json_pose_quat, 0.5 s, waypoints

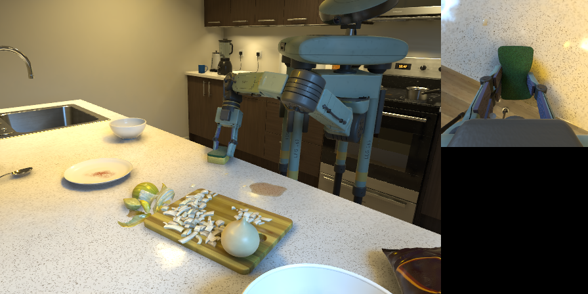R 264 -424 29, 43 -16 -89, -36 -93 0, 45. Camera 1327 -395 411, -94 -3 -33, -4 100 1
{"arm": {"position": [0.264, -0.424, 0.029], "rotation": [0.042, 0.955, -0.178, 0.232], "gripper": 0.045}}

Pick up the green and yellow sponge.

{"arm": {"position": [0.266, -0.423, 0.050], "rotation": [0.042, 0.956, -0.182, 0.228], "gripper": 0.043}}
